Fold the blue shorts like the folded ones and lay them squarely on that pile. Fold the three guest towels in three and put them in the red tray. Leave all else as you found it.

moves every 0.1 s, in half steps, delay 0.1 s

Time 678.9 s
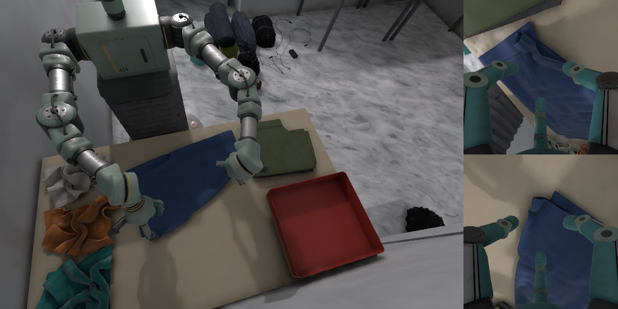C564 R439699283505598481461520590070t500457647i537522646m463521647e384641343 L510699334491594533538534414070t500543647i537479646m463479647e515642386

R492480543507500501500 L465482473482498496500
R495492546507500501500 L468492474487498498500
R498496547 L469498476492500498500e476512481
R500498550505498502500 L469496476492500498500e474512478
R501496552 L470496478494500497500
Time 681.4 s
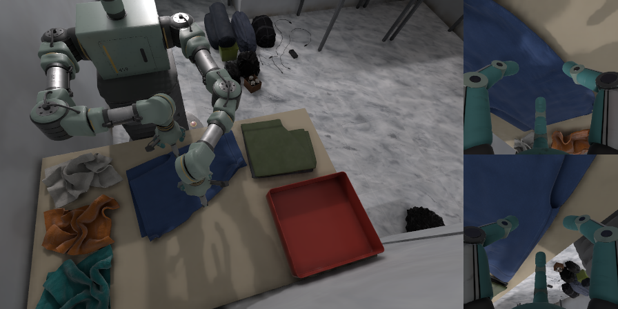C564 R452700357500600499459501591070t500457647i537522646m463521647e383637343 L479700311499600501541502409070t500543647i537479646m463478647e501646377

R507502533
R502500517 L494498501
hold
hold
hold
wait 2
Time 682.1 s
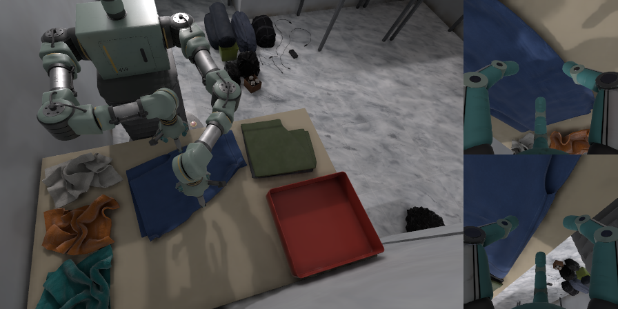C564 R454701362500600500459500591070t500457647i537522646m463521647e386638344 L478701310500600500541500409070t500543647i537479646m463478647e501647377

R498498501
R499498498
L501496502
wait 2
L496498502
hold
R498500501t500495500i504503500m495503500 L496500502t500505500i505497500m495497500
R498506501 L497506504
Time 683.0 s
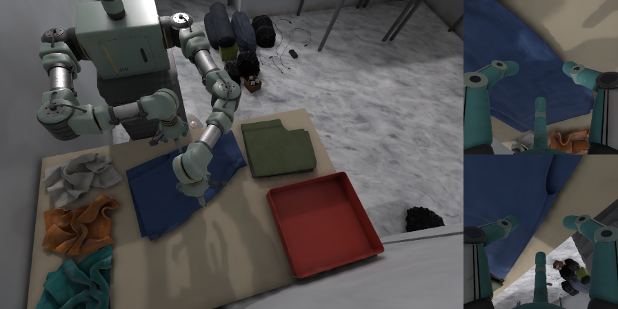C564 R454701362500600500459500591070t500457647i537522646m463521647e386638344 L478701310500600500541500409070t500543647i537479646m463478647e501647377

R498514501i504502500 L499514503m496498500
R499526503497498499500 L498526501503498501500t500502500
R499536503495498498500 L498536501504498500500
R499544503 L496544502505498502500
R500544500495500498500e507538501 L496546502505498502500
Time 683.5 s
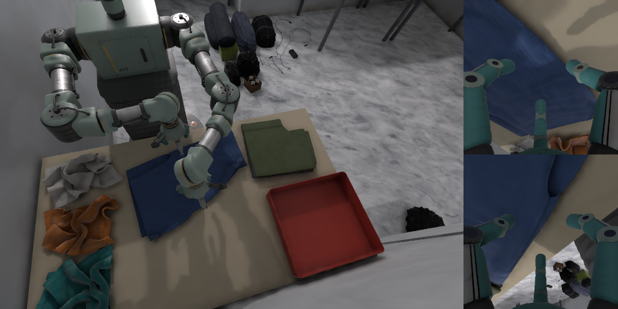C564 R454706362501600499459502591080t500452647i541524646m458524647e386641344 L478705310499600501542502409080t500548647i542476646m459476647e500650376

R500544500495500498500 L498544501505498502500
R498542501495500498500 L498542501504498500500
R498532501 L498532501
R499522503497500499500 L496522502502498499500
hold
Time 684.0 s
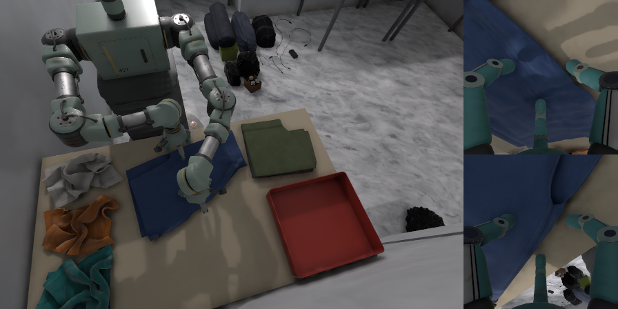C564 R454716362501600495459505591080t500452647i541524646m458524647e387648344 L478716309499600505543505410080t500548647i542476646m459476647e497656375

hold
R496498502
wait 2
R498498501
R498502501 L499500503
R498504501 L497504504
R498506501 L497506504
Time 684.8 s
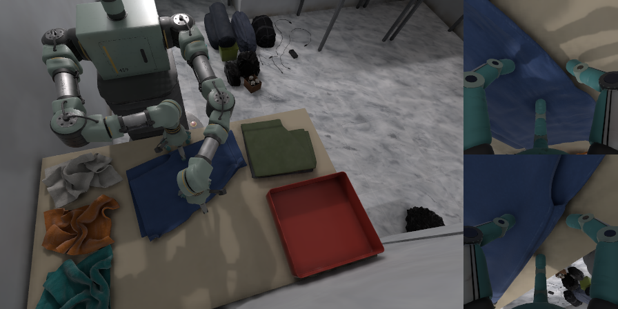C564 R455717362502600494459506591080t500452647i541524646m458524647e387649344 L478717309499600506544506410080t500548647i542476646m459476647e496657375

R498506501 L497506504
R498506501 L497506504
R498504501 L497506504
R498504501 L497506504
R498506501 L499506503
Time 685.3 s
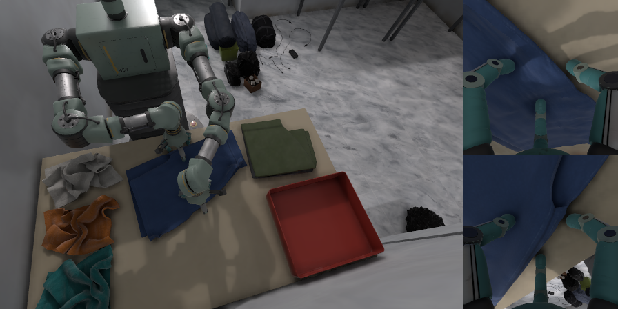C564 R455719362502600494459506591080t500452647i541524646m458524647e387650344 L478719310499600506544506410080t500548647i542476646m459476647e496658375

R498506501
R498508501 L499506503500500500500m499499500
hold
R497506499 Li499500500m498499500
hold
Rt500499500
